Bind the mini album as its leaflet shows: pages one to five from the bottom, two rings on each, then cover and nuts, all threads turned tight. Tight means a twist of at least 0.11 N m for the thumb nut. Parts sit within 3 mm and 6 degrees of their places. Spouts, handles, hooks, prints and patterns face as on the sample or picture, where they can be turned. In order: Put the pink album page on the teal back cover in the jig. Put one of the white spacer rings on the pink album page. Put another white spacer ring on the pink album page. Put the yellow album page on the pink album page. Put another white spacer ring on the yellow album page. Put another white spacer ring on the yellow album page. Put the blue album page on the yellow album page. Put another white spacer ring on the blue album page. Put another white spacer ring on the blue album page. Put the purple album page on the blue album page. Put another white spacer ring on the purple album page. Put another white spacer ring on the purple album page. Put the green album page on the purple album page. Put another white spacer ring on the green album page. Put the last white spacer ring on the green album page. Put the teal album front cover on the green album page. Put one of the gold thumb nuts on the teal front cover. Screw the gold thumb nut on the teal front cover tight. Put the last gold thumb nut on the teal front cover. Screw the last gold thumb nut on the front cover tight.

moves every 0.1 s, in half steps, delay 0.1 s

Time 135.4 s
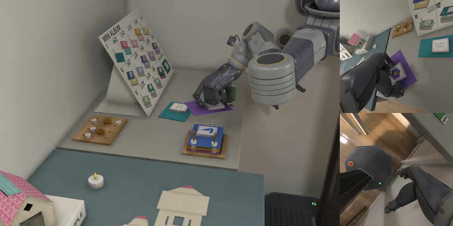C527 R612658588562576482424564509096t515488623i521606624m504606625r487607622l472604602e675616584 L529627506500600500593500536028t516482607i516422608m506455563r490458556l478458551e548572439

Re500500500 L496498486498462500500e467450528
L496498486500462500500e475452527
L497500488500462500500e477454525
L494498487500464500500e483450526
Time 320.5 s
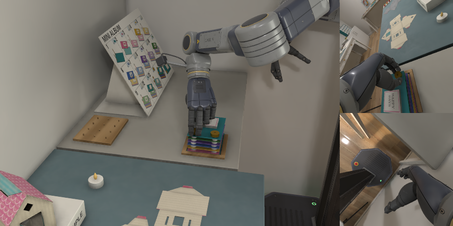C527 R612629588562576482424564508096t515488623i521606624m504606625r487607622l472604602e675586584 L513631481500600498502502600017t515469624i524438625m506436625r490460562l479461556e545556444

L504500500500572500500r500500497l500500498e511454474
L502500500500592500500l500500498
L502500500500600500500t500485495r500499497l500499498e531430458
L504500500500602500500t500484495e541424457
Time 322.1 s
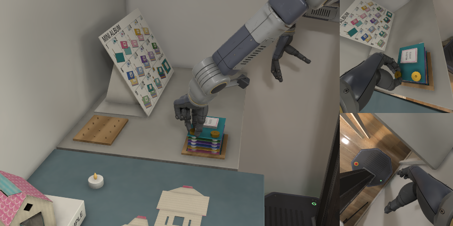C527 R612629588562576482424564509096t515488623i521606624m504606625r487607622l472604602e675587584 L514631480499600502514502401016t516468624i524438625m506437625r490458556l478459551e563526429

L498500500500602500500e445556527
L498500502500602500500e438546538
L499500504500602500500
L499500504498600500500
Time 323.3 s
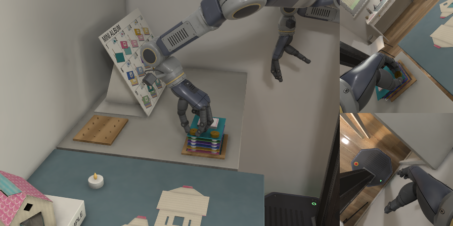C527 R612629588562576482424564508096t515488623i521606624m504606625r487607622l472604602e675587584 L513631480502600499415502553016t518468624i524438625m506437625r490457556l478458551e533533458

L502496504502532500500t498496499i500503499m500502499
L502496502500510500500t499501500i500499500m500499500
Lt498502500i500499500m500497500
Lt498503500i500497500m500496500
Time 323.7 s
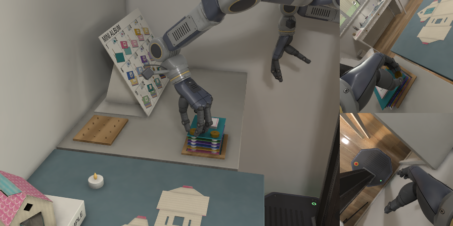C527 R612629588562576482424564509096t515488623i521606624m504606625r487607622l472604602e675587584 L513631480502600499424502565019t518470624i524436626m506435625r490457556l478458551e532532459

Lt499504500i500496500m500496500
Lt499505500i500495499r500502504l501502503
Lt499504500i500496500m500498500r500501504l500501503
Lr500502507l501502505
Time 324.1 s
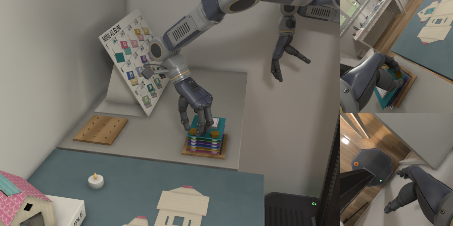C527 R612629588562576482424564509096t515488623i521606624m504606625r487607622l472604602e675587584 L513631481502600499424502565029t516475624i524431625m506432625r490459559l478459553e532532459

Lt499501500l500501503
L502500502500496500500r500500504l500500502
L502498502500478500500r500500502l500500502
L502496500500454500500r500500502
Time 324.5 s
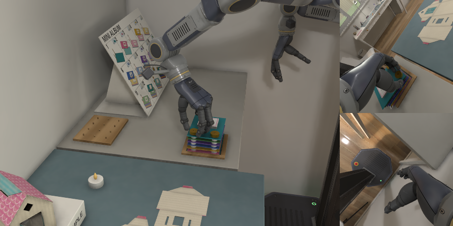C527 R612629588562576482424564508096t515488623i521606624m504606625r487607622l472604602e675587584 L513631481502600499420502560030t516476624i524430626m506431625r490459564l478460557e532533459

L502496498500430500500r500500502
L502498498500412500500r500500502l501500501
L502498498500404500500l501500501
L502498498500404502500
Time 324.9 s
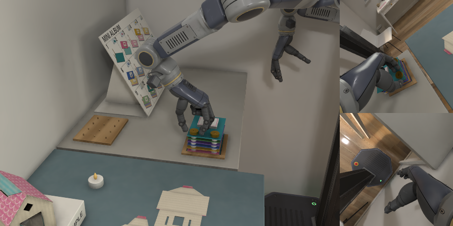C527 R612629588562576482424564508096t515488623i521606624m504606625r487607622l472604602e675587584 L513630480502600500400502501030t516476624i524430626m506431625r490459566l479460558e536537451

L502498500500404502500l500500501
L502498500500404500500l500501501
L502498500500404500500
L504498500500404500500
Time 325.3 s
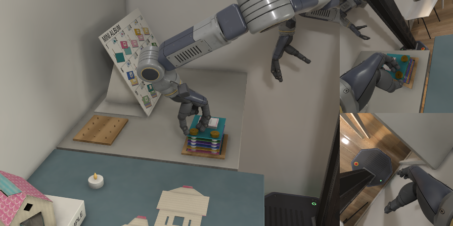C527 R612629588562576482424564509096t515488623i521606624m504606625r487607622l472604602e675587584 L513630480502600501425502434030t516476624i524430626m506431625r490459566l478461559e547539439

L504498500500404502500
L504498501500408502500
L504498501500422500500
L504498501500442500500
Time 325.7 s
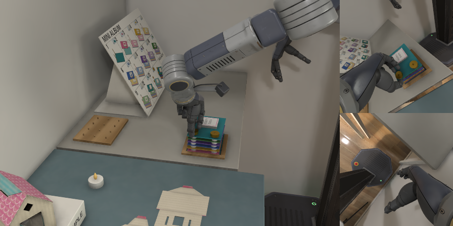C527 R612629588562576482424564509096t515488623i521606624m504606625r487607622l472604602e674587584 L513630480501600502484502401030t516476624i524430626m506431625r490459566l478461560e562537428

L502498502500468502500
hold
L502500502500500500500
hold
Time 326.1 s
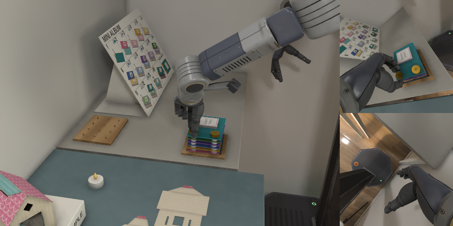C527 R612629588562576482424564509096t515488623i521606624m504606625r487607622l472604602e674587584 L513630480500600502498502400030t516476624i524430626m506431625r490459566l478461560e566536426

L502498502
hold
L502500500
L502504500
L502504502t499493501i499506500m500507501
Lt499490501m500509501
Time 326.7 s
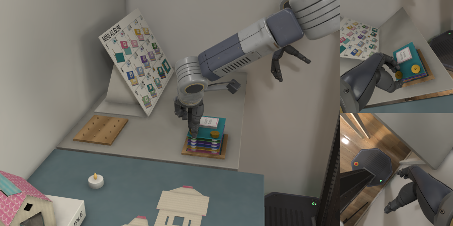C527 R612629588562576482424564509096t515488623i521606624m504606625r487607622l472604602e674587584 L513631480500600502498502400030t516476624i524430626m506431625r490459566l478461560e566537427

Lt500494500i500506500m500505500
Li500506500m500504500
Lt501492498i500503499m500505498
Lt502479493i499508497m500510496r500500497l501499498
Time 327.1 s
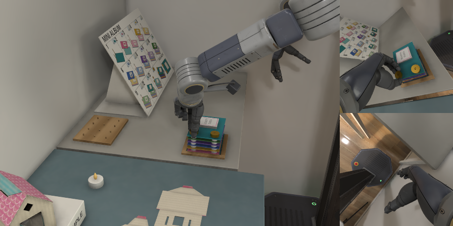C527 R612629588562576482424564509096t515488623i521606624m504606625r487607622l472604602e674587584 L513631480500600502497502400018t515471625i524437626m506438626r490459566l478461560e566537427

Lt503468488i498513495m499514493
Lr500500497l501499497
L502498502500512500500t504472489r500500497l501500497
L502500502500532500500t504474489r500500497
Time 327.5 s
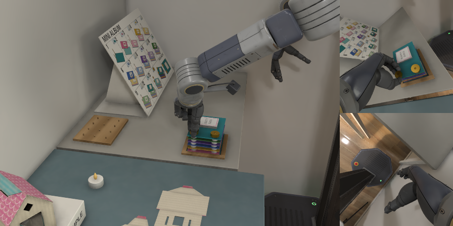C527 R612629588562576483424564509096t515488623i521606624m504606625r487607622l472604602e674587584 L513631480500600502494502400015t514467624i524437625m505439625r490459563l479460556e565537427

L500502502500556500500t503476491i498512496m501512495r500500497l500500498
L500502504500578500500t501483494i498509497m501508497r500500497l500500498
L500500504500592500500t499483494i498510497l500500498
L502500502500596500500t497481493r500499497l500499498
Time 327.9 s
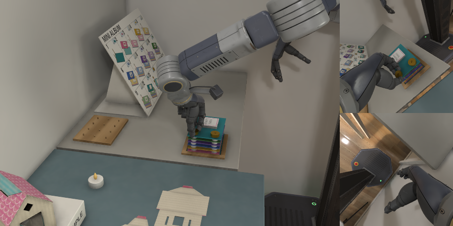C527 R612629588562576482424564509096t515488623i521606624m504606625r487607622l472604602e674587584 L513631480501600502443502418014t519467624i524436625m505440625r490460559l479460554e553540435

L504500501498596500500t496479492i498512496m500508496l500499498
L504500501498594500500r500499498
L502502502498594500500t494480492r500499498l500499499
L502500502500596500500t495480492l500499499
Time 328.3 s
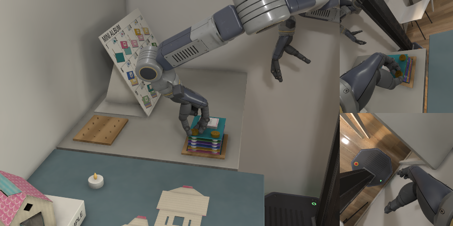C527 R612629588562576482424564508096t515488623i521606624m504606625r487607622l472604602e675587584 L513631481502600501403502475014t519467624i524436625m505440625r490459557l478459552e540539447

L502500502500596500500t494478491i497514495m501509496r500499499
L502500502498594500500r500498499
L502500500498584500500t494476491i497515495m501510496
L502498500500568500500t495476490
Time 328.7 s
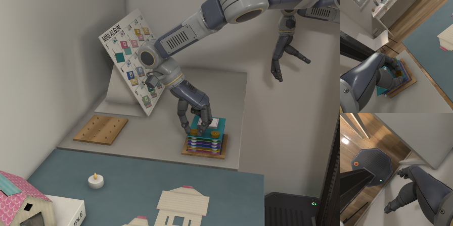C527 R612629588562576482424564508096t515488623i521606624m504606625r487607622l472604602e675587584 L513631481502600499410502543014t518467624i524436625m506440625r490457556l478458551e533535456

L502496500500544500500t497487496i499508498m500505498r500501500
L500496500500520500500t501500500i501500500m500501500
Lt500501500i500499500m500499500
Lt500503500i499497500m500497500
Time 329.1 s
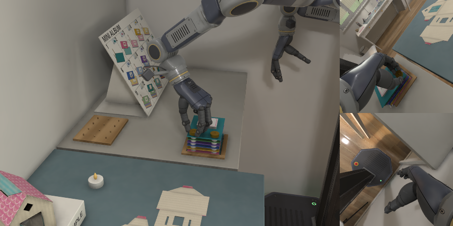C527 R612629588562576482424564508096t515488623i521606624m504606625r487607622l472604602e674587584 L513631481502600499420502560017t519468624i525434626m506439626r490458556l478458551e532533458

Lt499503499i499497499m500496499
Lt499506500i499495500m500492500r500501502l500501501
L502500502t498506500i500496500m500492500r500501504l501503503
L502500502t497504500i500499500m501493500l501502505
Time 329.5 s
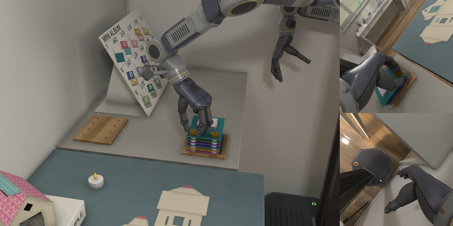C527 R612629588562576482424564508096t515488623i521606624m504606625r487607622l472604602e674587584 L513631481502600499420502560029t518474624i524429626m506432625r490459558l478460552e532533458

Li500502500m501498500r500501506
Lt498501500i500502500m500501500l500500502
L502498502500490500500r500501504l500500502
L502496500500472500500m500501500
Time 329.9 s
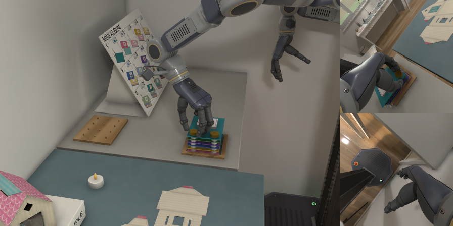C527 R612629588562576482424564508096t515488623i521606624m504606625r487607622l472604602e675587584 L513631481502600499418502558030t515476624i524431625m506430625r491460563l478461556e532534458

L502496500500462500500r500500502l500500502
L502496500500458500500r500500502
L502496500500468500500l500500502
L502498500500484500500
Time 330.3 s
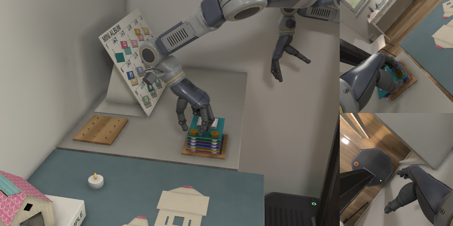C527 R612629588562576482424564509096t515488623i521606624m504606625r487607622l472604602e675587584 L513630481502600499406502533031t515476624i524431625m506430625r491460566l478461558e534536455

hold
hold
L502500498
L501502496t500497500i500505500m500504500
Lt500496500m500505500
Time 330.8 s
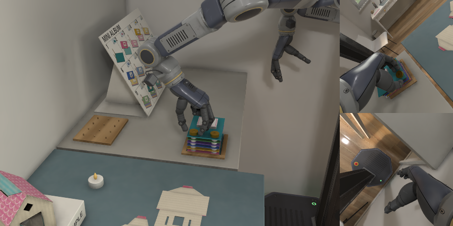C527 R612629588562576482424564508096t515488623i521606624m504606625r487607622l472604602e675587584 L513630480502600499405502531030t515476624i524431625m506430625r491460566l478461559e534536455

Li500506500m500505500
Lt500496500i500505500m500505500
Lt500497500i500501500m500504500
Lt500497500
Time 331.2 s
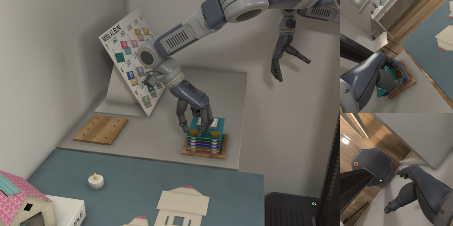C527 R612629588562576482424564508096t515488623i521606624m504606625r487607622l472604602e675587584 L513631480502600499405502531020t515471624i524436626m506436625r491460566l478461559e534536455

Lt500501500i499503499m500501499
Lt500491498i499509498m500505498r500500499l501500499
Lt501483494i498513496m499509496r500500497l501500497
Lt502481494m499509496
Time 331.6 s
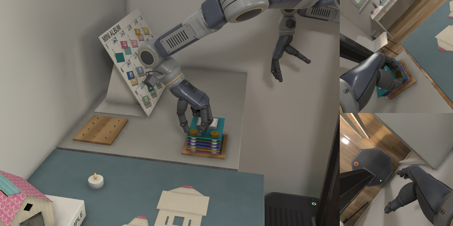C527 R612629588562576482424564508096t515488623i521606624m504606625r487607622l472604602e674587584 L513631480502600499405502531018t515470624i524437626m506438625r491460566l479461559e534536455

L502500502500504500500m499509496r500500497
L502500502500520500500t502484495m500508497r500500497l501499498
L502500502500534502500t502483495l501499498
L500498502500542502500r500500497l500499498
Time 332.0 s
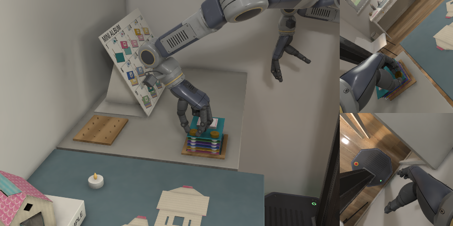C527 R612629588562576482424564509096t515488623i521606624m504606625r487607622l472604602e674587584 L513631480502600499409502541016t516469624i524438625m506439625r491460562l479460555e534535456

L500498502500540500500t500487496i499508498m500506498
L500498500500526500500t499496499i499503499m500502499r500500501l500501500
L500498500t497501500i500499500m500499500l500500501
Lt497503500i500498500m500497500
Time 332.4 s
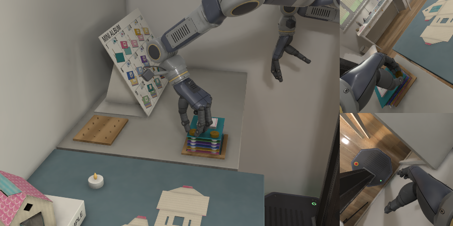C527 R612629588562576482424564508096t515488623i521606624m504606625r487607622l472604602e674587584 L513631480502600499421502561016t519469624i524436626m505439625r491460560l479460554e533533458

Lt497504500i500498500m500496500
Lt499505500i500497500m500495500
Lt499504500i500496499m501494500r500500502l500500502
Lt499503500m501494500
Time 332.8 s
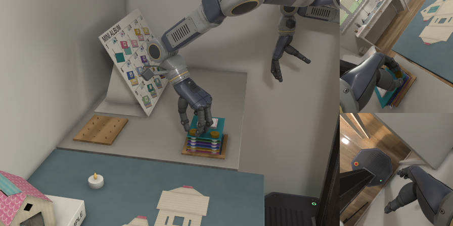C527 R612629588562576482424564508096t515488623i521606624m504606625r487607622l472604602e674587584 L513631480501600499421502561025t516473624i524433626m505434625r491460562l479460555e533533458

Lm501497500r499500503
Ll500500502
Lr500500502
hold
Lr500500501l500501501
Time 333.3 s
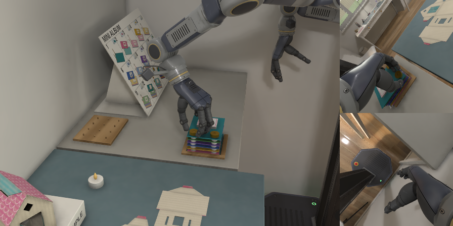C527 R612629588562576482424564508096t515488623i521606624m504606625r487607622l472604602e675587584 L513631480501600499421502561030t515475624i524430625m506430625r490460566l478460559e533533458

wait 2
L502488502t500502500i499498500m500499500l501500501
L504474500
L504458500
L504448500
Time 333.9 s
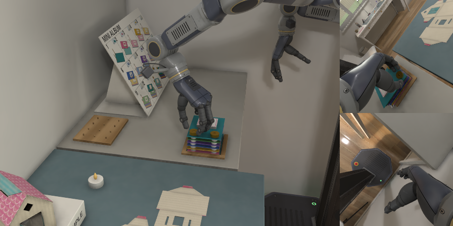C527 R612629588562576482424564508096t515488623i521606624m504606625r487607622l472604602e675587584 L513627480501600499421502561033t515477624i523429625m506429625r490460566l479461560e534530456

L509442493
L513444490
L511466493e514492480
L506488499e509530477
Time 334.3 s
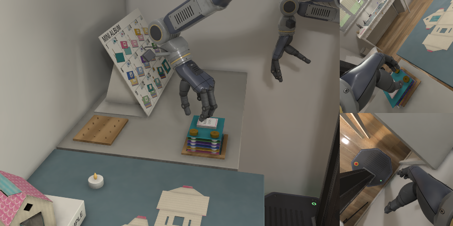C527 R612629588562576482424564508096t515488623i521606624m504606625r487607622l472604602e675587584 L514615478501600499421501561034t515477624i523428625m506429625r490460566l479461560e537523453

Le509544477
Lt500503500i500498500m500497500e509548479
L513476488t500511500i500490500m500489500
L531446474t500513500i500488500m500487500
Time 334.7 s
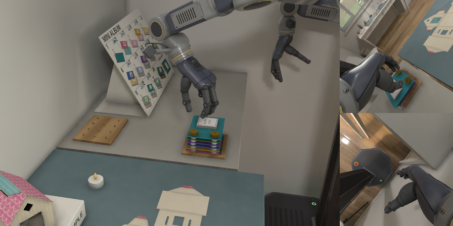C527 R612629588562576482424564509096t515488623i521606624m504606625r487607622l472604602e675587584 L515615478502600499421502561036t515479624i523427625m506428625r490460566l479461560e540530447

L538432469
L537436471
L528452478e533480474
L517470488e522504479
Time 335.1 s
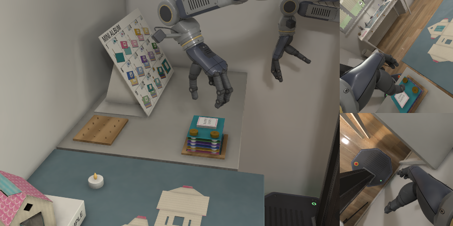C527 R612629588562576482424564508096t515488623i521606624m504606625r487607622l472604602e675587584 L522601471501600499421501561059t515490624i523416625m506416625r490460566l479461560e549521440

L509484493e511508489
hold
hold
hold
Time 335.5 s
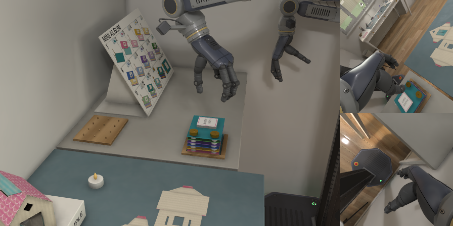C527 R612629588562576482424564509096t515488623i521606624m504606625r487607622l472604602e675586584 L523598470501600499421502561060t515490624i523416625m506416625r490460566l479461560e550522438

hold
hold
hold
hold
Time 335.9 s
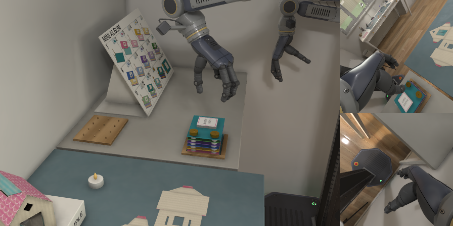C527 R612629588562576482424564509096t515488623i521606624m504606625r487607622l472604602e675586584 L523598470502600499421502561060t515490624i523416625m506416625r490460566l479461560e550522438

hold
hold
